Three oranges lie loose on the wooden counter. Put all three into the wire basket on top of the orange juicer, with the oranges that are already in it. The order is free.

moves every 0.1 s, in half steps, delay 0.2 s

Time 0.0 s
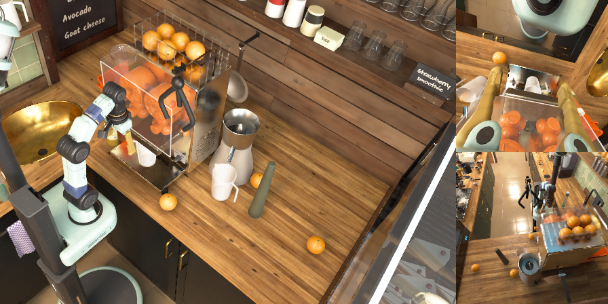C549 R443764469500600500421500561100e418730432

hold
R512506497501502496500
R532516494504504491500
R556528493508508484500
R573538488509510477500
R585546484510512473500
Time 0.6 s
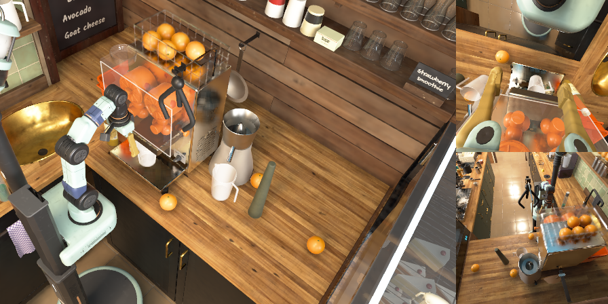C549 R447767469504600502422502563100e418730431

R590552480509514471500
R589554478509514471500
R587554477507512471500
R583554476507512471500
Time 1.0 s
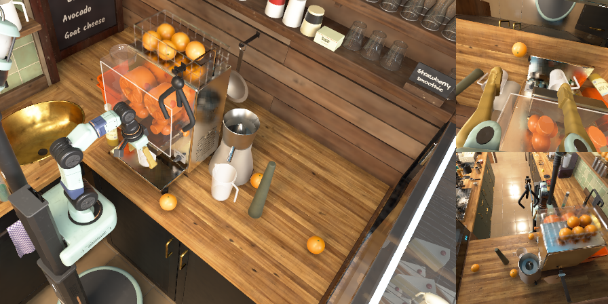C549 R465777465522597507429511570100e415730428

R578552475507512471500
R574550476510512473500
R570548477510510475500
R571544481510510475500
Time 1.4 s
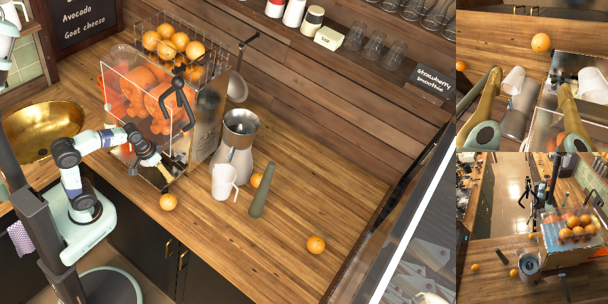C549 R482788460541591510438519576100e414730428

R572540484512510474500
R572538491514508474500
R571534497517508475500
R571530505519506475500
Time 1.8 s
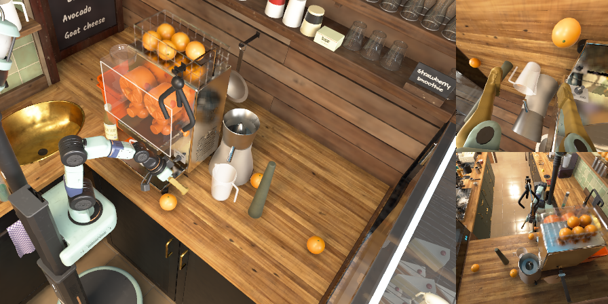C549 R497798457556581514447522582100e419730430

R570528516521504476500
R565524531525500475500
R562520545529498474500
R555516557529496476500
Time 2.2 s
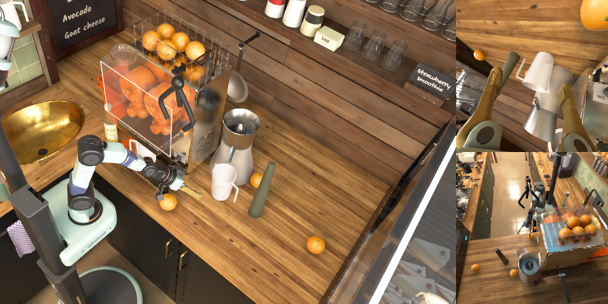C549 R511805459569569523454518587100e430732434

R547512567532496480500
R540514564531498482500
R536522553525504486500
R529526536516510490500
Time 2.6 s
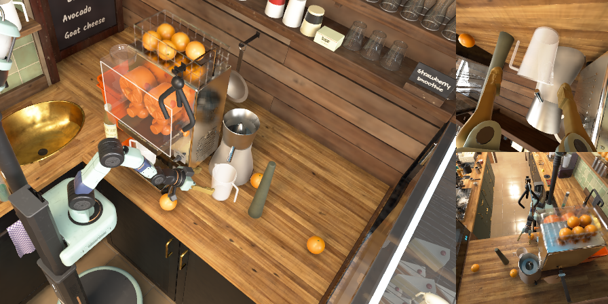C549 R522808471578551537454507588100e443738438

R524524521509510496500
R515516511504508499500
hold
hold
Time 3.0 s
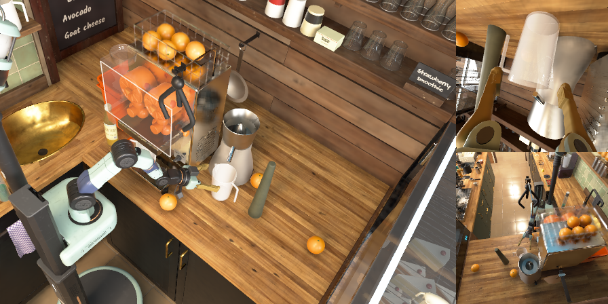C549 R528813478583542537459500591100e452746444

R502504500
R514528505497500505500
R528552512496500509500
R537558518496500509500
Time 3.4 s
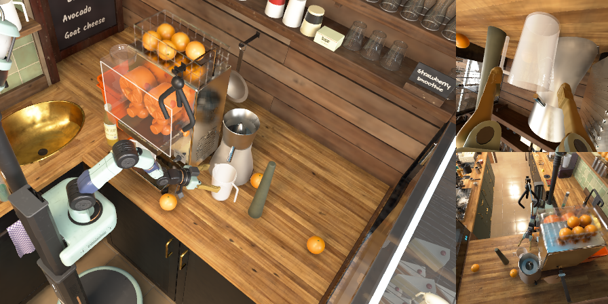C549 R529814478583543536460500592100e453747445

R541550517
R539538517500500500500
R537528516
R530520513
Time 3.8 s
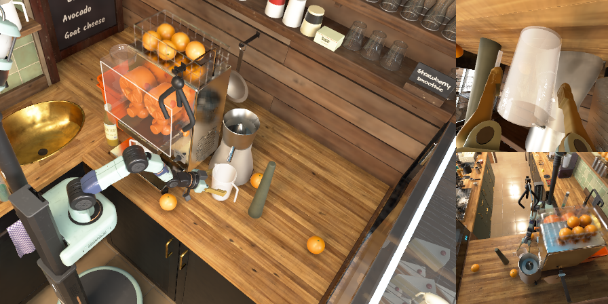C549 R537825481581547535460500592100e459756448

R521512509
R509508504
hold
R502500501
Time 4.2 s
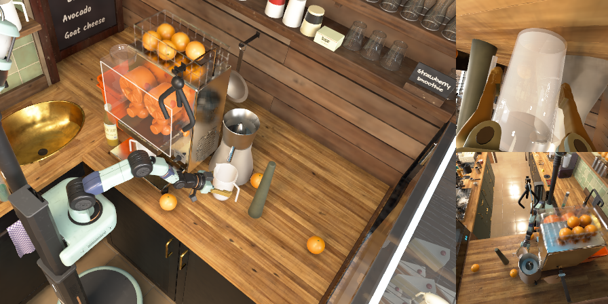C549 R542829484581547535460500592100e463763449

R500498502500500500490
R500498500500500500490
R500500500500500500490
hold
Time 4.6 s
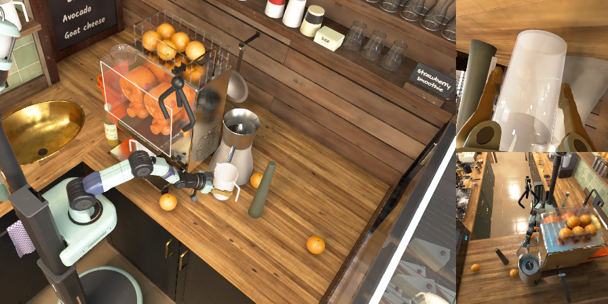C549 R542829484581547535460500592100e463764450

R500500500500500500490
R500500500500500500490
R500500500500500500490
R500496500
R500490500
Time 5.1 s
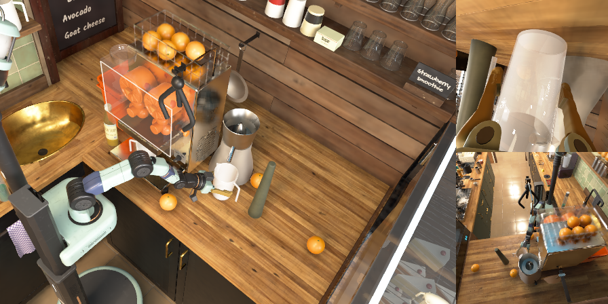C549 R542829484581547535460500592098e463764450

R500488500
R500490500
R500494500
hold
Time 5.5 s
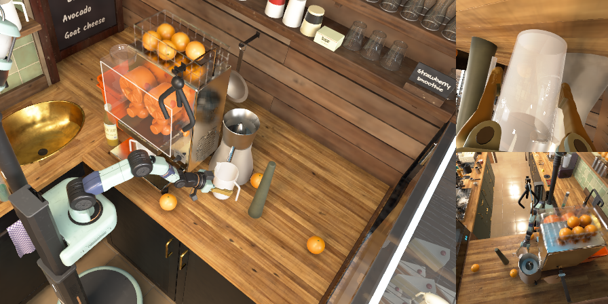C549 R542827484581547535460500592098e462763449

hold
R505498486500502500500
R512498472500506500500
R519498452500510500500
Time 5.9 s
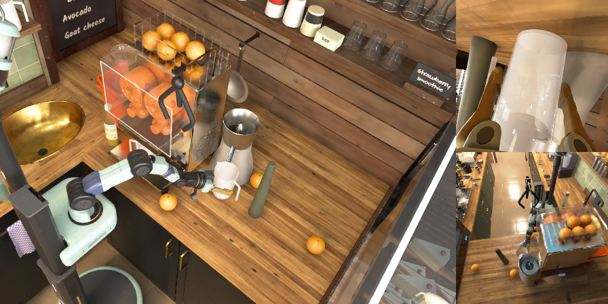C549 R543827484581547535461500592098e462762449

R525498434500516500500
R531496416500520500500
R534496403500522500500
R535498397500522500500
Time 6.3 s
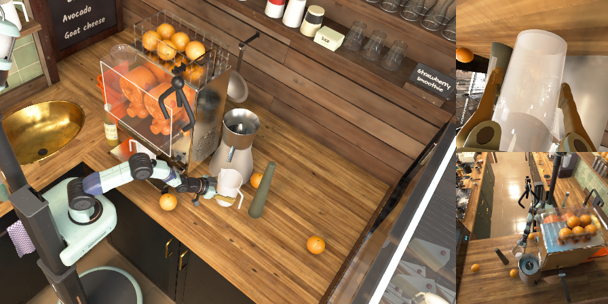C549 R547827473584547528468500595098e464762446

R534500395500524500500
R532500393498524500500
R527500392498524499500
R525500393500524498500
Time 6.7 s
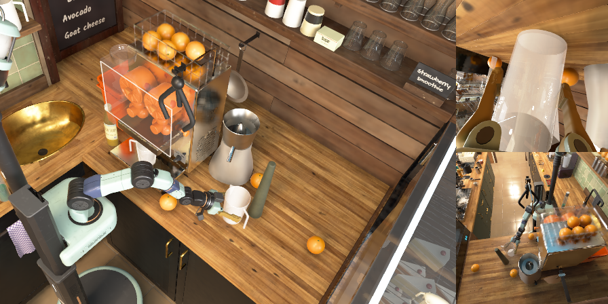C549 R554826452587547515484499599098e466763438

R523500391500524500500
R521500392500522500500
R517500393500522500500
R515500393500522500500
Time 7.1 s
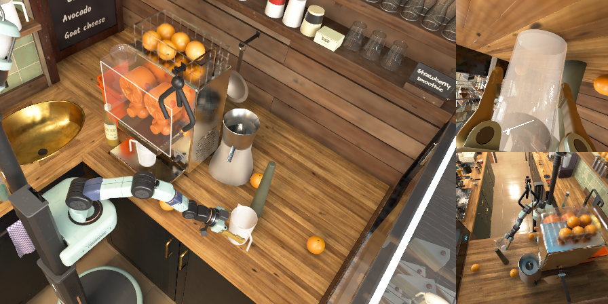C549 R560826429588547500500500600098e468766430

R512500396498522500500
R509502411498518500500
R505506429500514500500
R504508450500510500500
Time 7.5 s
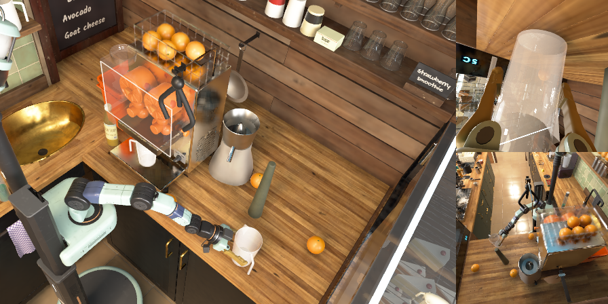C549 R563827408587547487514500599098e469770422

R502508467500508500500
R500504484
hold
hold
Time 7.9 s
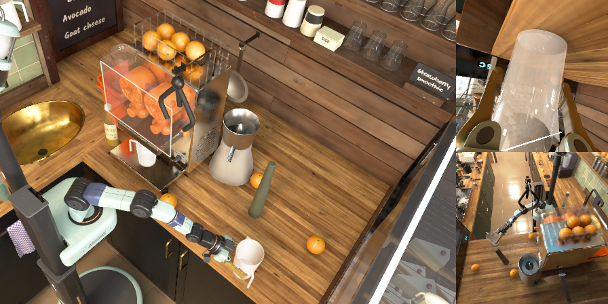C549 R564828398586547482521500598098e469775418

hold
R500502498
R499506496
R500508498
R500508500
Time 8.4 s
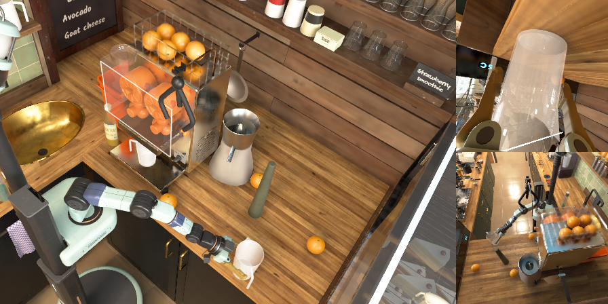C549 R564828398586547481521500598098e469775418

R500510500
R502500500500500500500
R502500500
hold
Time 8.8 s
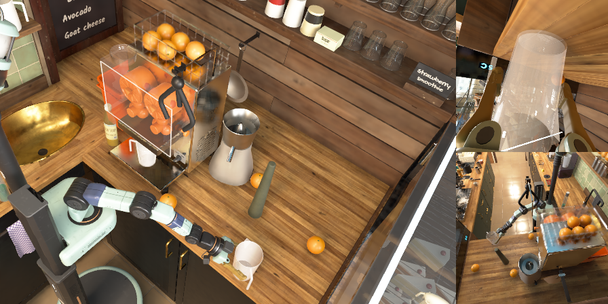C549 R563829397586547481521500598098e469776418

hold
hold
hold
R500500500500500500510
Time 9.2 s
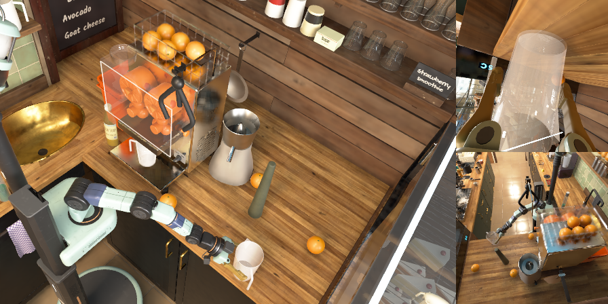C549 R564829397586547481521500598098e469776418

hold
hold
hold
hold
hold
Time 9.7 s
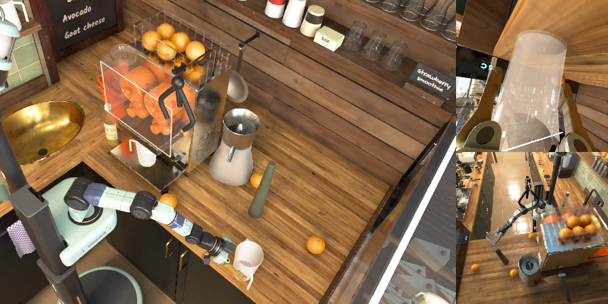C549 R564829397586547481521500598100e469776418

R492500502
R484500504
R471498507
R459498510
R449492510
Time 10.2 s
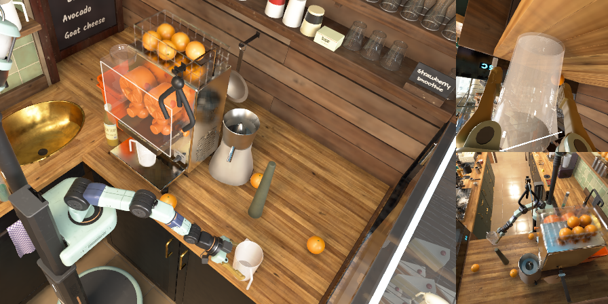C549 R561829398586547481521500598100e469774418

R447486511
R455482509
R465482508
R481488505
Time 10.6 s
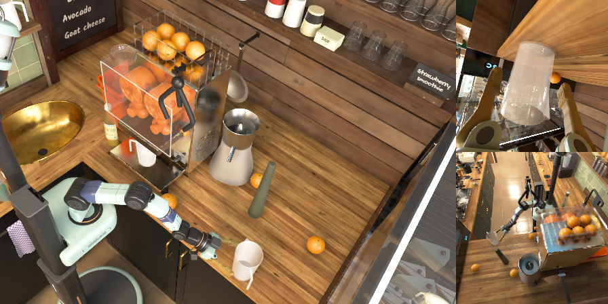C549 R551827400586547481521500598100e466764418

hold
hold
hold
R492500510498498507500
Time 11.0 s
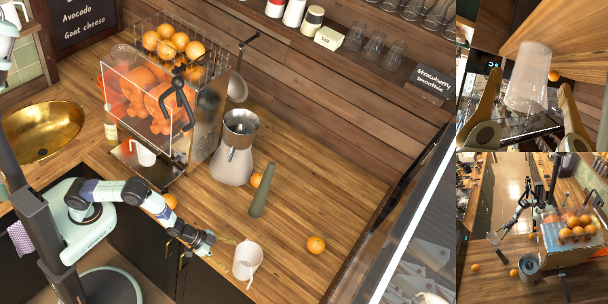C549 R547825401586547481521500598100e464759419

R482502521496494515500
R473502533493488522500
R465502541492484525500
R460500547492482527500
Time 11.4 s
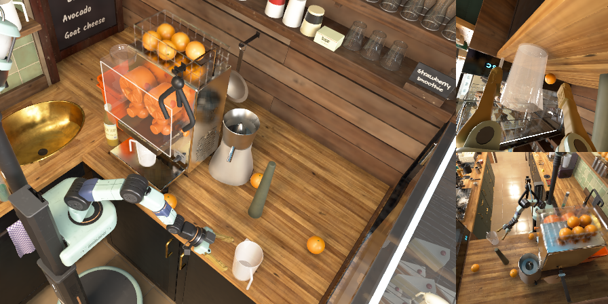C549 R545825404583552483518503598100e463757420

R456500548491480529500
R452498549491476529500
R448496550491476529500
R446496550490474527500
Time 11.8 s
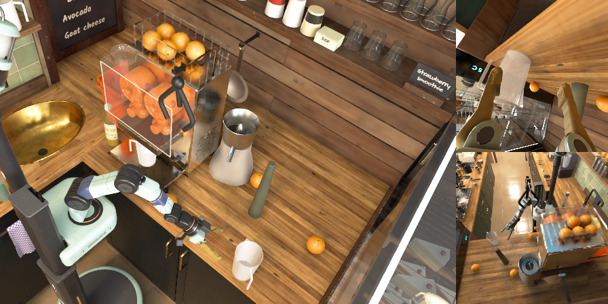C549 R536825413574567489503512599100e458750424

R446494550490472525500
R446492550489470523500
R445490553491470521500
R443490553492468518500
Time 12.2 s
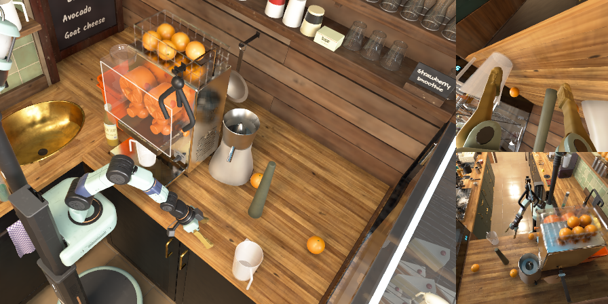C549 R525824423561579496482519596100e452743427

R441490553492468518500
R440490552492466518500
R440490550492466516500
R440488550493464514500
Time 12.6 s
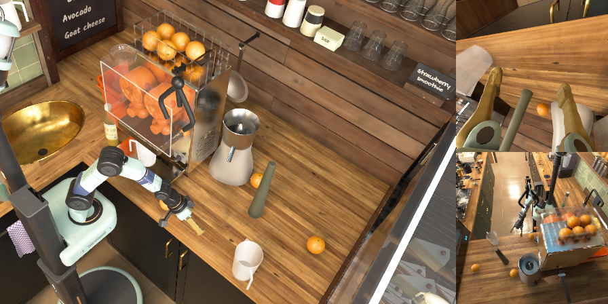C549 R513822434550586503458521588100e445738430

R438490548495464512500
R438492548496464509500
R440494548496462509500
R439496546496462509500
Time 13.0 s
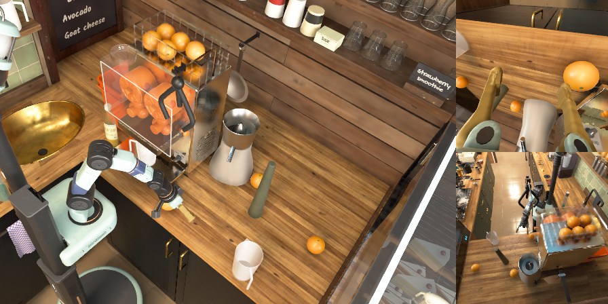C549 R500820443541591510436521574100e437734432

R441498543498462509500
R447500537499462506500
R456504531499462504500
R473508523497466503500
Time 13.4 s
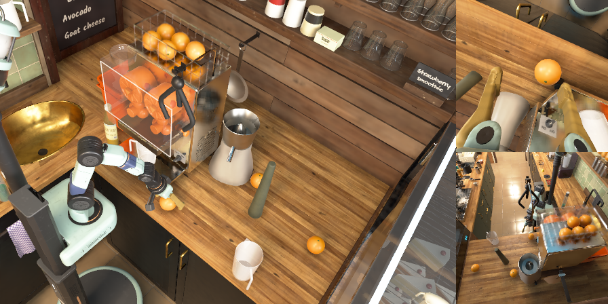C549 R487819453532593518417519553100e430732433

R489512513496470501500
R499512506498478500500
R503508503498484500500
R502504501
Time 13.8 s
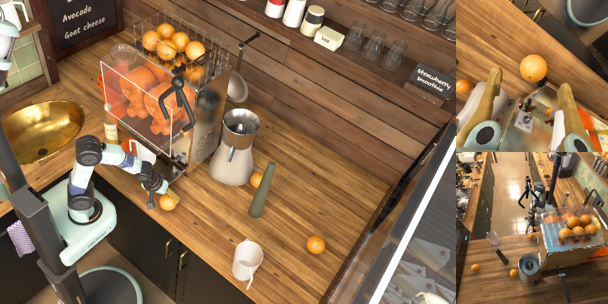C549 R482821457526594522407519532100e429732433

R500502500500496500500
R500500500
hold
R502504501
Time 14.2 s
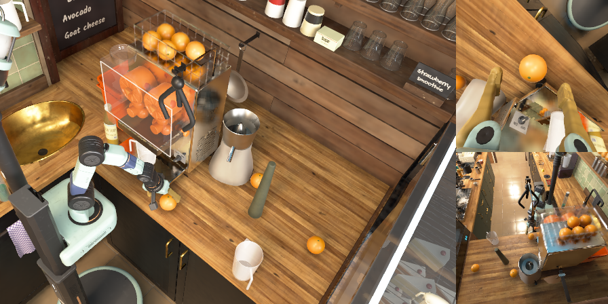C549 R482822457525594523405519526100e431732433

R508530508
R514558517
R517568520
R517562519500498498460
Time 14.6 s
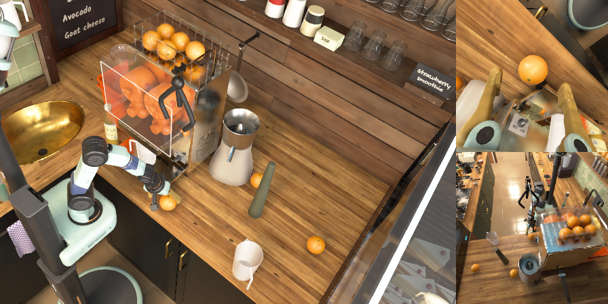C549 R483826458525594523405519526100e433733434

R511546512
R506530507
R503514503
hold
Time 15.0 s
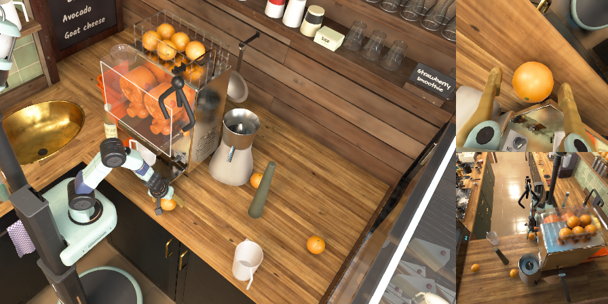C549 R486837461525594523405519525100e444739439

hold
hold
hold
hold
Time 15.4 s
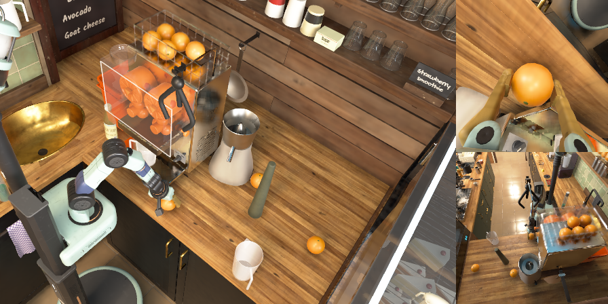C549 R487839462525594523405519525065e446740439

R500498500500500500495
hold
hold
hold
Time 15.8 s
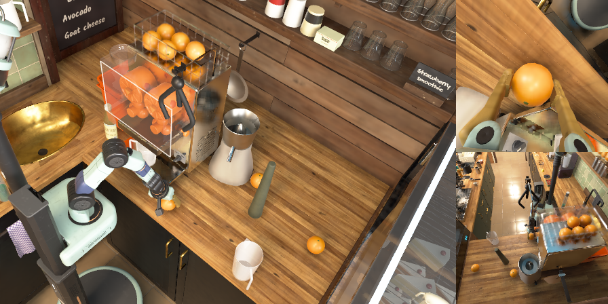C549 R487839462525594523405519525064e446740439

R500494498
R500484498e500484500
R500472500e502472500
R500462500e502462501
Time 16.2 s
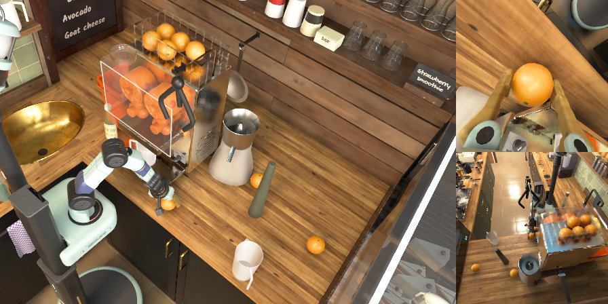C549 R487838462525594523405519525064e446740439

R500454500e498456499
R500444500e491450496
R500448500e493454498
R500456500e498458499
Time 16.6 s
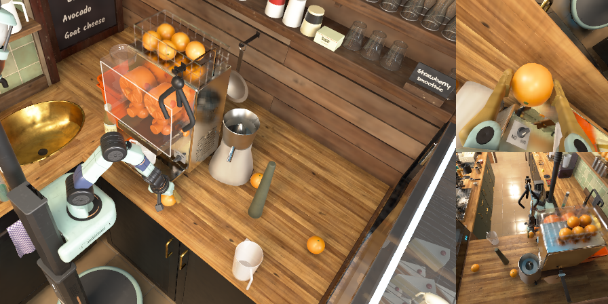C549 R487829462525594523405519525064e445732439

R500458500e500458500
R500456500e500456500
R500456500e500456500
R500458498e502458500
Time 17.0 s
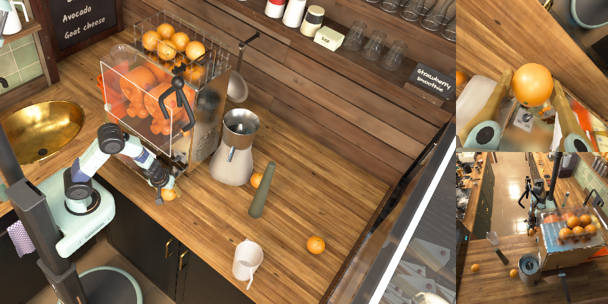C549 R487819462525594523405519525064e445723439

R500456498e500456500
R500456500e500456500
R500456500e498456500
R500458500e500458500
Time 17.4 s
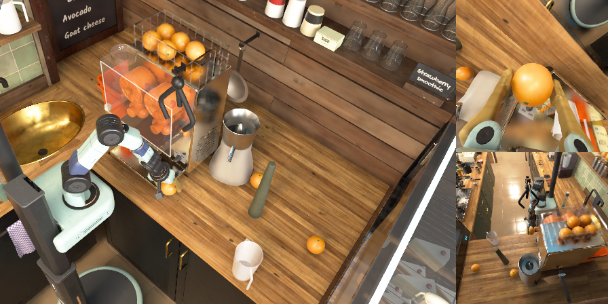C549 R487810462525594523405519525064e445714439

R498458500e500458500
R498456500e500456500
R500454500e500456500
R500456500e502456500
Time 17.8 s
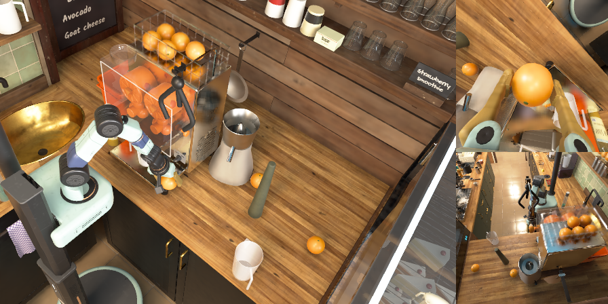C549 R487801462525594523405519525064e445705439

R500458498e502456500
R500456498e502456500
R500460500e504458501
R500470500e507466502
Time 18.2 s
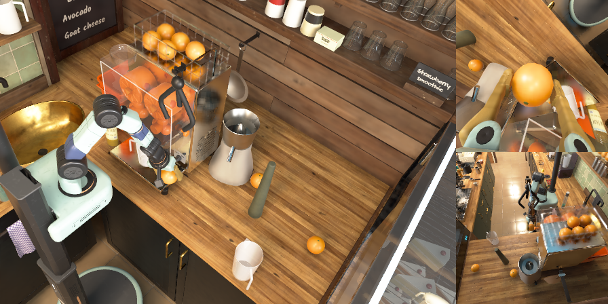C549 R487792462525594523405519525064e445695439

R500482500e506480501
hold
hold
hold
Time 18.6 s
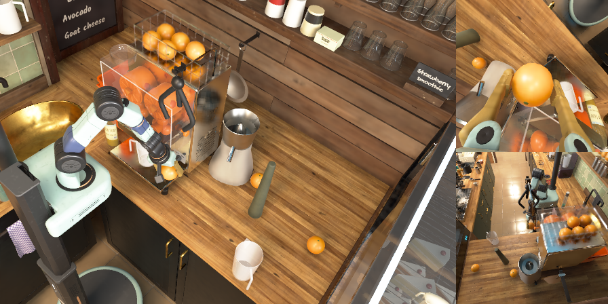C549 R487787462525594523405519525064e446688439

hold
R483488496502492501500
R464474494503484503500
R444462497503476505500
R433456504503468505500
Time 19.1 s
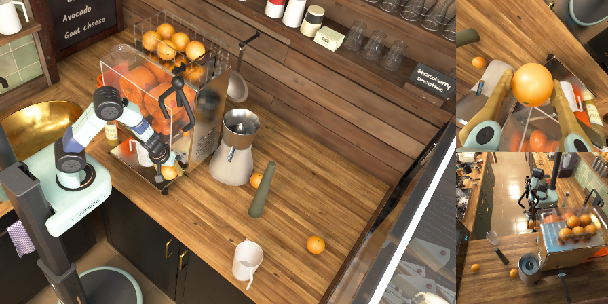C549 R486786462524594524405519523064e445687439

R427450514503464503500
R429448521500462502500
R430446527496460501500
R435446530492460500500
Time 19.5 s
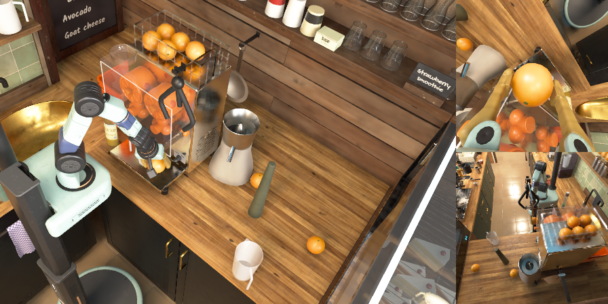C549 R473777462517594531401517504064e433681435

R440444531489462498500
R445444530488464495500
R452442530488464493500
R456440531486464491500
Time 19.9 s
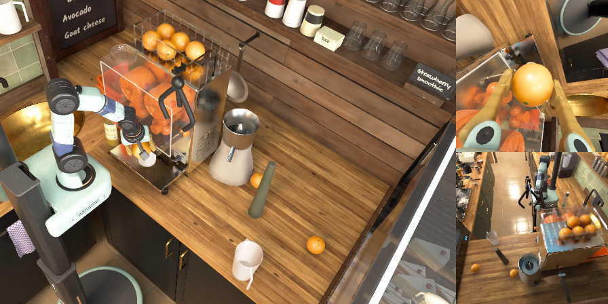C549 R459765468510595529405517476064e419678431

R462438530483466490500
R467438526483468488500
R473436523484468485500
R478434518486468485500
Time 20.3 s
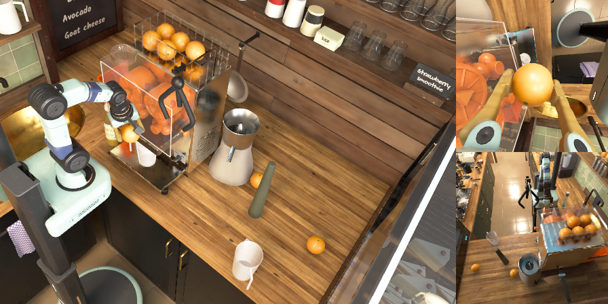C549 R450753474510597521415520451064e413679425

R484432510486468485500
R491432504486468483500
R498432500487468481500
R504434501489468480500
